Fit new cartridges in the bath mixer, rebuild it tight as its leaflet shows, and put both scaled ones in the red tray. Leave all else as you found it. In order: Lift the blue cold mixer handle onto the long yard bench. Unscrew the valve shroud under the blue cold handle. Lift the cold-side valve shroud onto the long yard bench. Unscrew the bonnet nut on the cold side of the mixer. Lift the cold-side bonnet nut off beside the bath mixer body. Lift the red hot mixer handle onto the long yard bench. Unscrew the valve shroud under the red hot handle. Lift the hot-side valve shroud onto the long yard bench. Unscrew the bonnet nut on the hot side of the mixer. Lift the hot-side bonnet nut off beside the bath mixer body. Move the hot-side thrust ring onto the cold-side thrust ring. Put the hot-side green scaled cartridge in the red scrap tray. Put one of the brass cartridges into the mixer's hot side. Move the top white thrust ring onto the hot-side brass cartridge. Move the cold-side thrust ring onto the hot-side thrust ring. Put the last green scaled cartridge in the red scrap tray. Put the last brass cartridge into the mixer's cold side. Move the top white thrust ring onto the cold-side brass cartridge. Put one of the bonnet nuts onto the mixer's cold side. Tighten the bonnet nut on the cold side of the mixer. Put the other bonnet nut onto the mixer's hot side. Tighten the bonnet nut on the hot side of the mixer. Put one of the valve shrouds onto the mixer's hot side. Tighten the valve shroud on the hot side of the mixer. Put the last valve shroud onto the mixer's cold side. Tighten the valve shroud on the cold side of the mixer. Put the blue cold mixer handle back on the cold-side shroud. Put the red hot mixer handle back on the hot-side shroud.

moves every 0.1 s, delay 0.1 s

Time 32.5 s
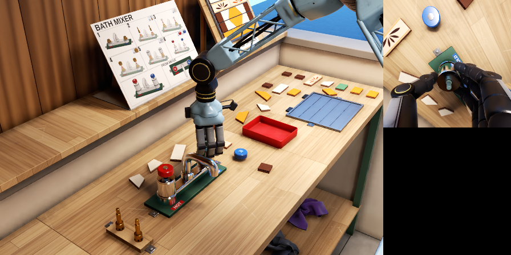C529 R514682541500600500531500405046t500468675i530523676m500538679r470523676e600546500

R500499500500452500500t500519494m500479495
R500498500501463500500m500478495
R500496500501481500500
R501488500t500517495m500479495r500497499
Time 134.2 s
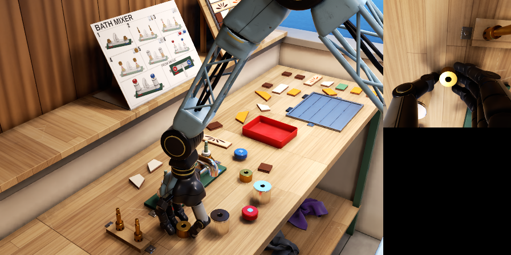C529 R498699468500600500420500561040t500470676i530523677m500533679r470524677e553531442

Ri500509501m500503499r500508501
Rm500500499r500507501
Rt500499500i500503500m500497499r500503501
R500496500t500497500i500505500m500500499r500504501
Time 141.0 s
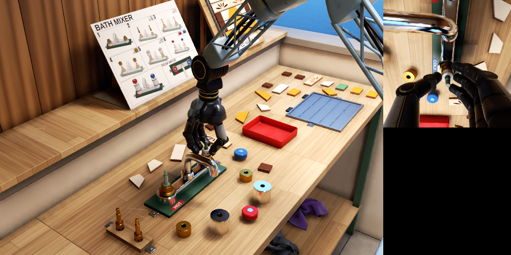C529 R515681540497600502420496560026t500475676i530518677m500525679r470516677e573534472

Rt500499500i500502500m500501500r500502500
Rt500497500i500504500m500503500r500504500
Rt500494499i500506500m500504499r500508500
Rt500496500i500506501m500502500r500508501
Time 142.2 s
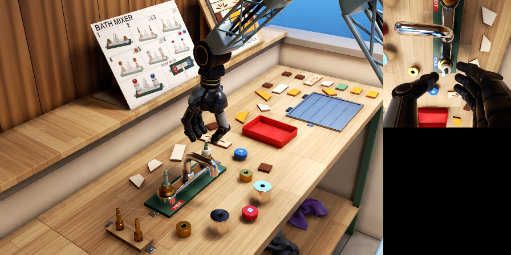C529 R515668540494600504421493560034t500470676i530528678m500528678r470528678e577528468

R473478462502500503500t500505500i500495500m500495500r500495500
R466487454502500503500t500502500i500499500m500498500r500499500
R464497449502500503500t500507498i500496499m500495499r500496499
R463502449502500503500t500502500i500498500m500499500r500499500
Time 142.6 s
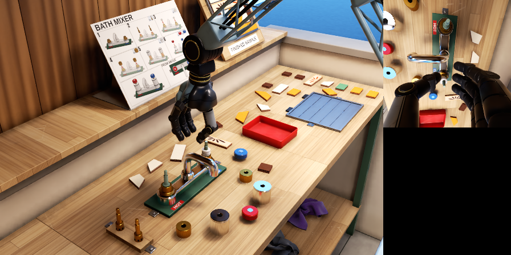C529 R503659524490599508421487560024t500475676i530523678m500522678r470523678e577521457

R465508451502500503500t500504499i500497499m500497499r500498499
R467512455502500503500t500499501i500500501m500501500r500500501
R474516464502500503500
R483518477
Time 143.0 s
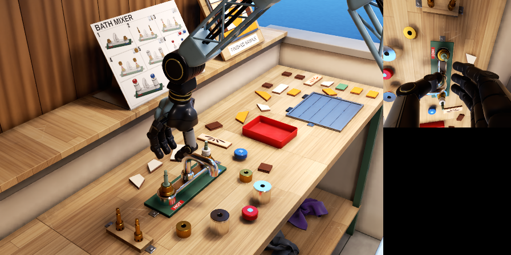C529 R488663504486598511422482560019t500477675i530521678m500520678r470522678e571520446

R493514490
R498507497500500501500i500500499m500501500
hold
hold
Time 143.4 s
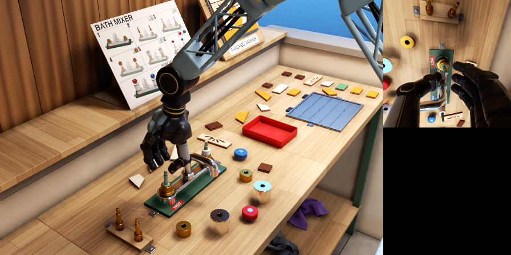C529 R485668500485598512422481560021t500476676i530521678m500521678r470522678e567521444

hold
hold
R500507500
R500515500
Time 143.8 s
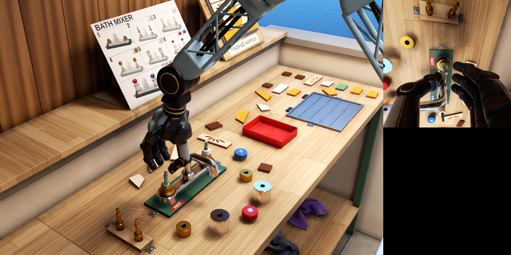C529 R485669500484598512422480559022t500476676i530521678m500522678r470522678e567522445

R500524500
R500527500t500502500i500499500m500499500r500497499
R500526500t500505500i500496500m500495500r500494499
R500520500r500494500
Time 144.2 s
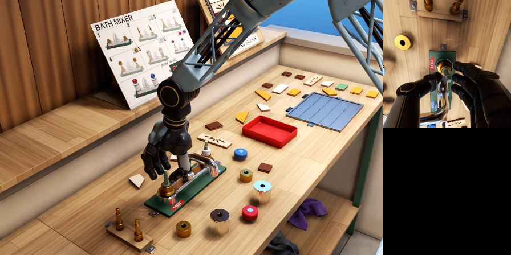C529 R485678500485598512422481560020t500477676i530521678m500521678r470520678e563525447

R501511500t500505500i500496500m500495500
Rt500505500i500496500m500495500r500496500
Rt500505500i500496500m500495500r500495500
Rt500505500i500496500m500500499r500495500
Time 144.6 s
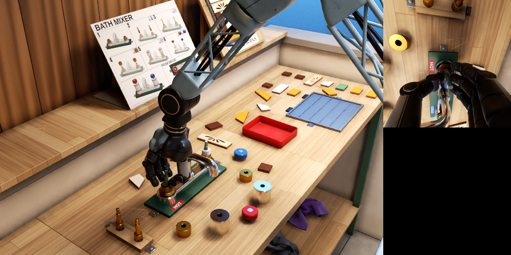C529 R485682500484598512422480560009t500483676i530515678m500516679r470514678e560528449

Rt500499500i500496500m500501499r500495500
Rt500499500i500496500r500495500
Ri500496500r500496500
Ri500496500
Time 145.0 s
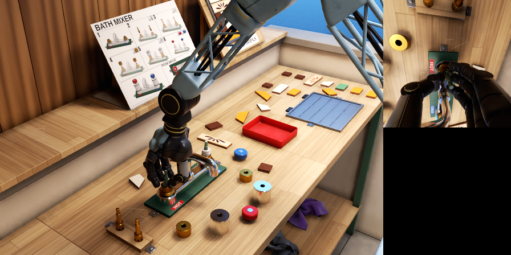C529 R485682500485598512422481560011t500484676i530511678m500518678r470509678e561528449

Rt500501500i500499500r500499500
Rt500504498m500498499r500498499
Rt500508497i500499499m500496499r500497498
Rt500510496i500497498m500495498r500496498
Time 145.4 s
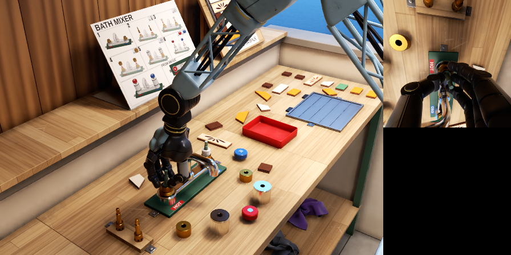C529 R485682500485598512422481560009t500485675i530509678m500518678r470506678e561528449

Rt500508497
Rm500494498
hold
Rr500499500
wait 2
R499488500
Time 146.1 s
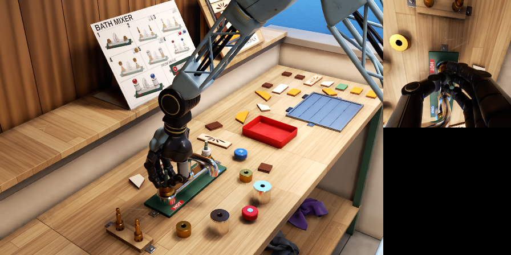C529 R485682500485598512422481560008t500486675i530507676m500518678r470503676e560528449

R499477500
R500470500m500493498
R501472500i500499500
R500483501
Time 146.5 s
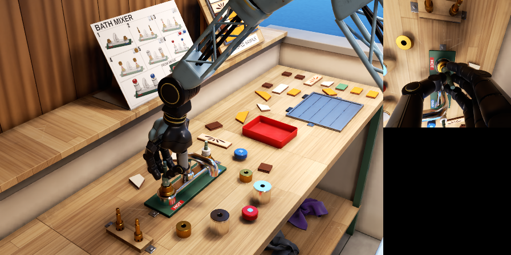C529 R485673500484598512422480559008t500487675i530507676m500518678r470502676e564524446

R500493500
hold
hold
R502490501
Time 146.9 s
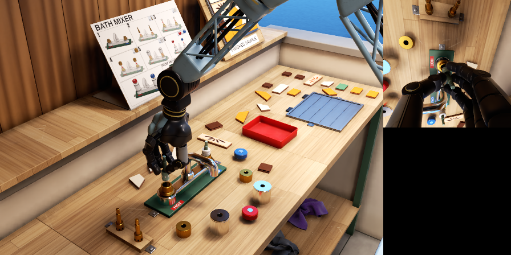C529 R485670500484598512422480560008t500487675i530506676m500518678r470502676e566522445

R504479505
R513467514
R523463525
R533468537
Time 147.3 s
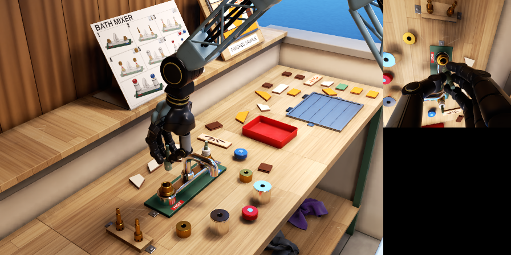C529 R489661504484598512422480559008t500487675i530506676m500518678r470502676e571519444

R540477544
R543487547
R544492548
R544496548
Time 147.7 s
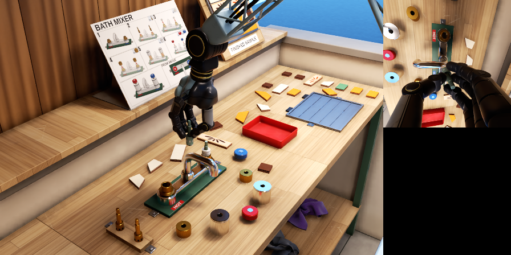C529 R505652522484598512422480559008t500487675i530506676m500518678r470502676e583515449

R544500549
R544503549
R545505548
R545507548t500505498m500491497r500499500
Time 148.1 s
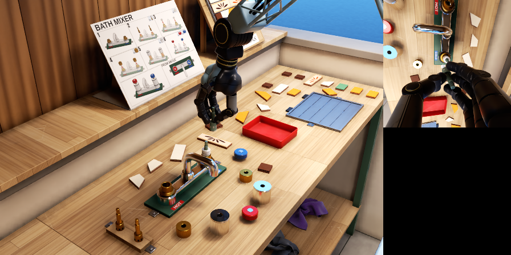C529 R524652542484598511422481559008t500487675i530506676m500518678r470502676e590515458

R544509548
R543511548
R543511548501500500500
R544513547
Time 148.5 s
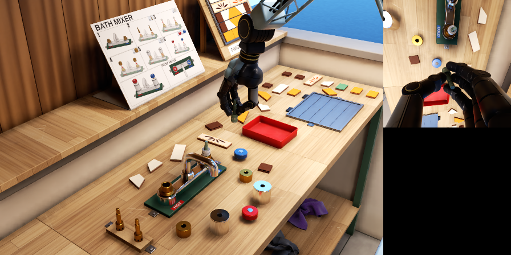C529 R542656561484598511422481560007t500487675i530506676m500518678r470502676e597520469

R544515547
R543516547
R542517546
R541520545
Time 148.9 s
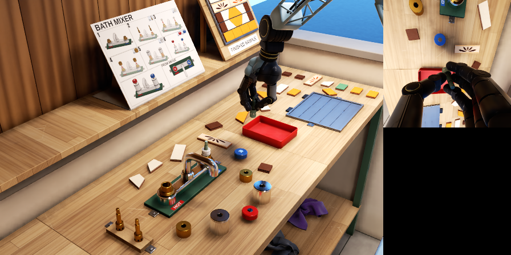C529 R561663581484598511422481559007t500487675i530506676m500518678r470502676e604527482

R541523545
R539526543
R535527538
R524525526
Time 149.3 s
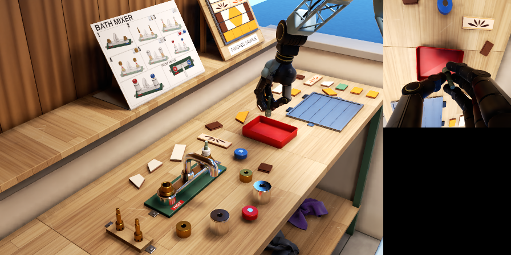C529 R577673599484598511422481559007t500487675i530506676m500518678r470502676e612538496

R513520514
R505511505
hold
hold
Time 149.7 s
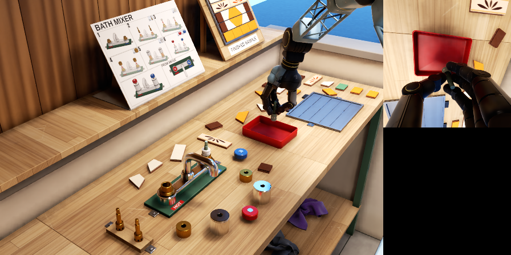C529 R583680605484598512422480559007t500487675i530506676m500518678r470502676e615546503

hold
hold
hold
R500509500
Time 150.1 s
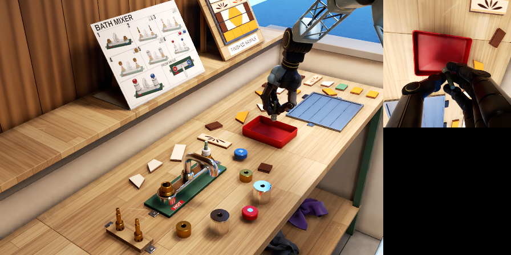C529 R583680605484598512422480559007t500487675i530506676m500518678r470502676e615546503

R500518500
R500525500
R500523500t500504499m500493498
R500516499t500501500m500498499
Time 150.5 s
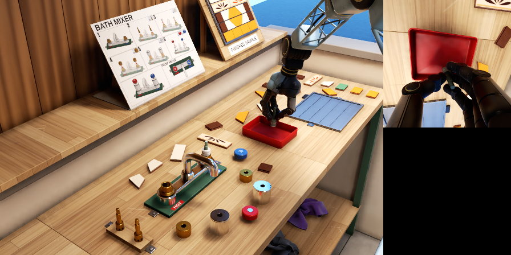C529 R583688605484598512422480559007t500487675i530506676m500518678r470502676e615549505

R500508500t500500499m500501500
Rt500500499i500501500r500501500
Rt500499500i500502500m500501500r500502500
Rm500501500
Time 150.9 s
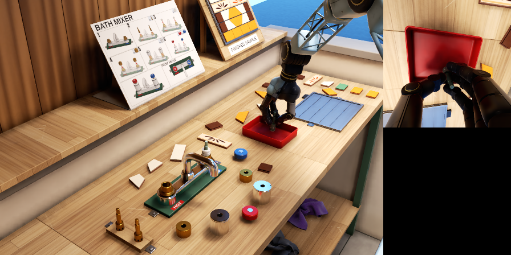C529 R583691605484598512422480559010t500486675i530506676m500520678r470502676e615552507

Rt500496500i500504500m500503500r500504500
Rt500493500i500510501m500506500r500510501
Ri500510501r500514501
Rt500495501i500508502m500503500r500513502
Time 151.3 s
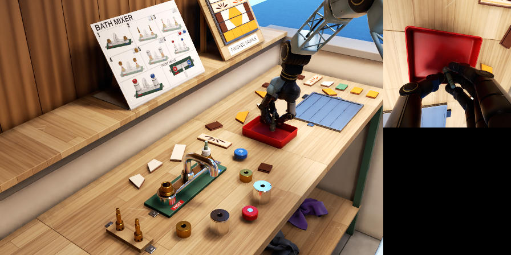C529 R583691605484598512422480559021t500481675i530515677m500525678r470511677e615552507

R499498499m500500499r500508501
R500489499t500496501i500505501m500501500r500506501
R500477500t500497500m500501500
R500467500m500499500r500503500
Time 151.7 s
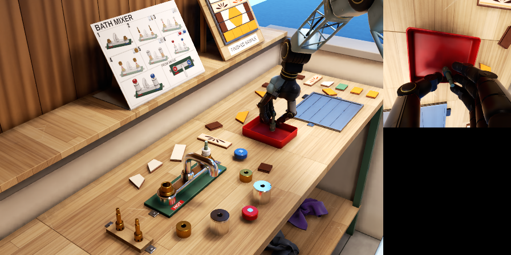C529 R583688605484598512422480559025t500477676i530520678m500526678r470520678e615551506

R498463497i500501500m500498500r500501500
R488469484m500497500
R476477469m500497500
R466484456
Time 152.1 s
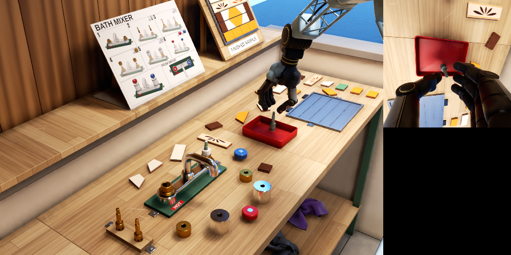C529 R580675601484598512422480559024t500476676i530522678m500524678r470522678e614543500

R462486450
R461487449
R460488449
R460490448
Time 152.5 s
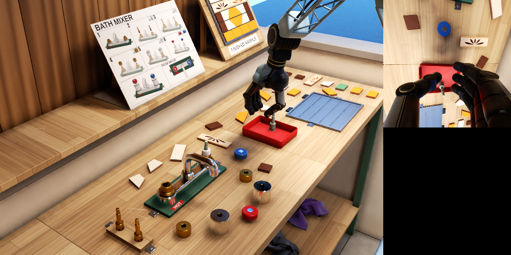C529 R564669581484598513422480559023t500476676i530522678m500522678r470522678e607531488

R461490448
R461491448
R460491449
R460493448
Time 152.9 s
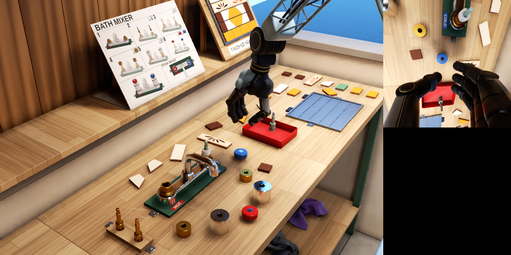C529 R547665559484598513422480559023t500476676i530522678m500522678r470522678e600522474

R460493448
R460493448
R460494448
R461495449
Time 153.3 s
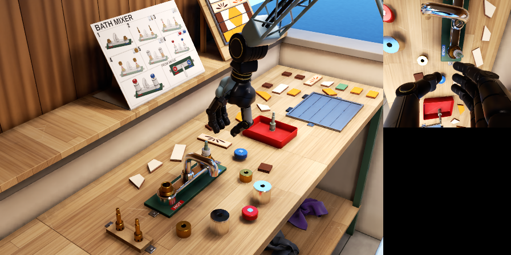C529 R530662538484598513422480559023t500476676i530522678m500522678r470522678e593517461

R461496448
R460496448
R460497447
R460498448
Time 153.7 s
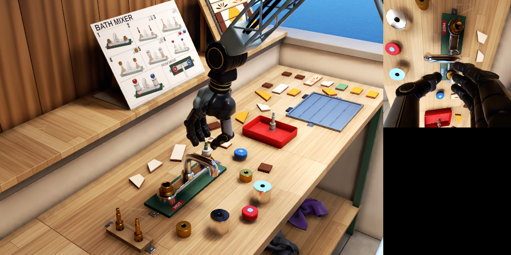C529 R511660513485598513422480559023t500476676i530522678m500522678r470522678e584513447

R460499449
R460501448
R460502448
R460504448
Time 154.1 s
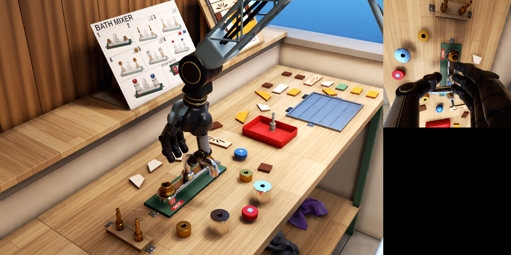C529 R496660495485598512422480559023t500476676i530522678m500522678r470522678e578513439

R460507449
R461511449
R462515450
R466522454
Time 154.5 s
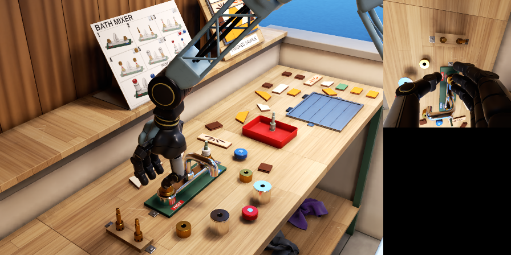C529 R478665471485598512422480559023t500476676i530522678m500522678r470522678e565517427

R471529461
R481529475
R491524488
R498513497
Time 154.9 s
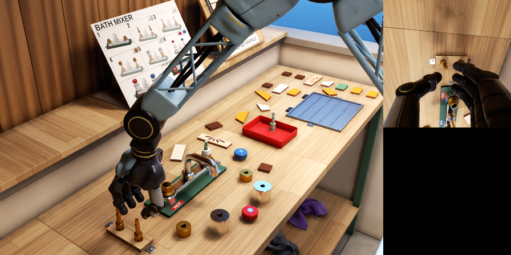C529 R469675460485598513422480559023t500476676i530522678m500522678r470522678e556523423

hold
R500500500
hold
hold
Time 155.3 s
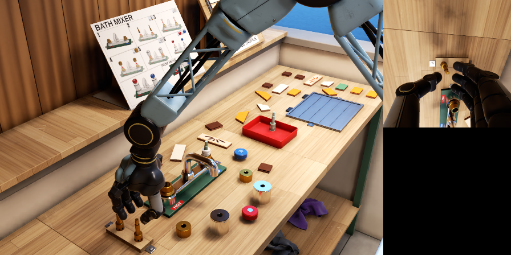C529 R469677459484598512422480559023t500476676i530522678m500522678r470522678e554524423

R499502500
R497507500
R497519500
R499529500t500501500i500498500m500498500r500498500
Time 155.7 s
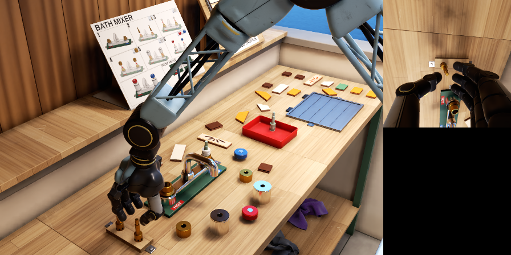C529 R468679460484598512422480559023t500476676i530522678m500522678r470522678e553525424

R500530500t500505500i500495500m500495500r500495500
R501525500m500495500r500495500
R500514500t500505500i500495500m500495500r500495500
Rt500505500i500495500m500495500r500495500
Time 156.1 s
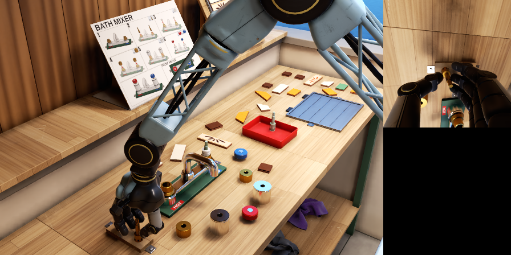C529 R468691459485598512422480559015t500480676i530517678m500518678r470517678e546531425

Rt500505500i500495500m500495500r500495500
Rt500505500i500495500m500495500r500495500
Rt500499500i500495500m500500499r500495500
Ri500495500m500500499r500495500
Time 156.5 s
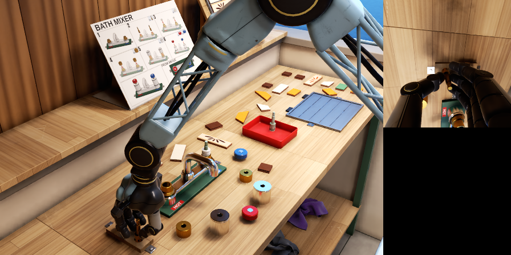C529 R468691459484598512422480559009t500483676i530511678m500515679r470511678e546532425

Rt500503499i500499500m500496499r500499500
Rt500508498i500499499m500494499r500499499
Rt500511496i500498498m500492498r500498498
Rt500510496m500492497r500497498
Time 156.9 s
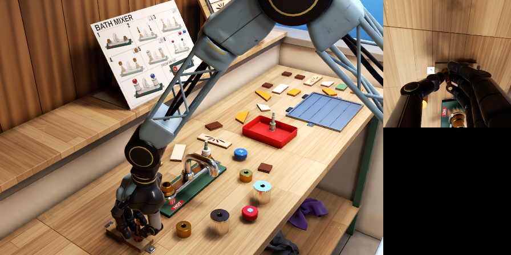C529 R468691459484598512422480559008t500484676i530509678m500515679r470508678e546532425

Ri500498499m500490497
R500499500
R500491500t500508497m500490496
R500482500
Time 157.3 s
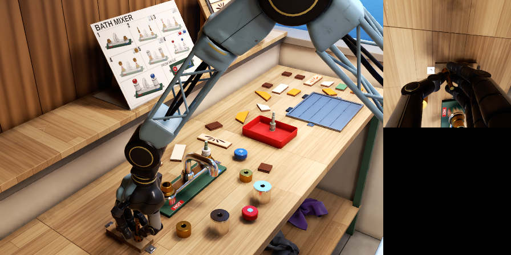C529 R468691459485598512422480559007t500486675i530507676m500516679r470506676e546532425

R501477500
R501479500
R500486501
hold
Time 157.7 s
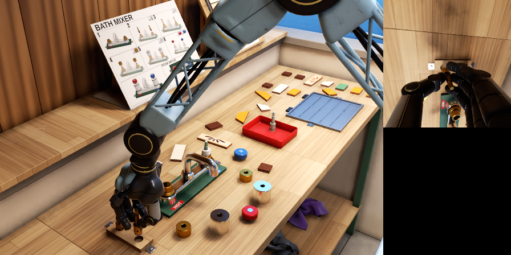C529 R468682460484598512422480559007t500486675i530506676m500516679r470506676e550528424

hold
hold
R503495507
R507490517
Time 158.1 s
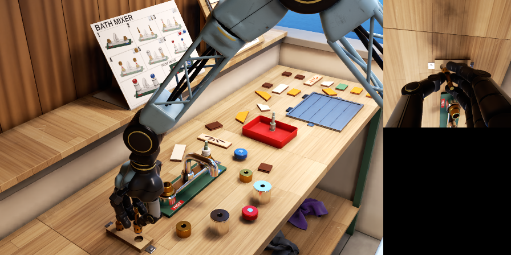C529 R468682460484598512422480559007t500486675i530506676m500516679r470506676e551527424

R513486532
R518484544499500500500
R522484552m500488496
R523484556
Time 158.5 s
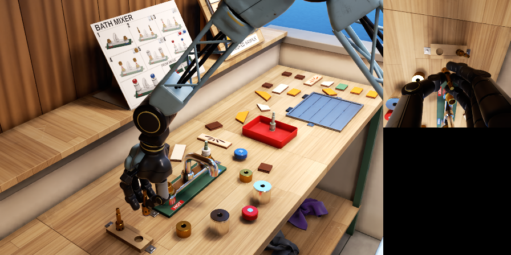C529 R474676474484598512422480559007t500486675i530506676m500516679r470506676e556524431

R522487554
R521491550
R516497538
R510502525
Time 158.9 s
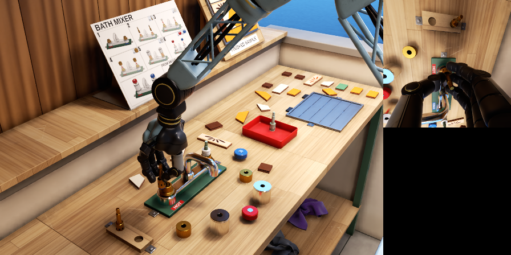C529 R483671495484598511422481559007t500486675i530506676m500516679r470506676e564523443

R505503512
hold
hold
hold
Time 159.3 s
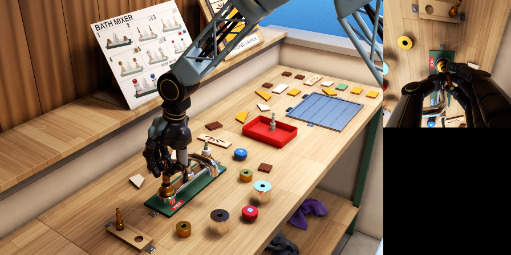C529 R485672500484598511422481559007t500486675i530506676m500516679r470506676e565523447

R500505500
R501511500
R501515500
R500514500t500507498m500488495
